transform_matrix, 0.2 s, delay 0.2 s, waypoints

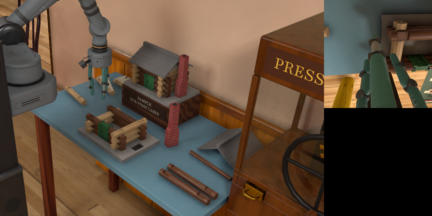R 430 29 135, 0 -1 -100, 66 -75 1, 54. Base. Camera -585 -1221 997, 65 57 -50, 69 -73 7
matrix: 0.749 0.662 -0.003 0.430 0.662 -0.749 -0.013 0.029 -0.011 0.008 -1.000 0.135; gripper: 0.054
base: 0.000 0.000 0.000

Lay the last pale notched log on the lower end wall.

matrix: 0.491 0.871 -0.001 0.447 0.871 -0.491 -0.007 0.139 -0.007 0.003 -1.000 0.100
base: 0.000 0.000 0.001
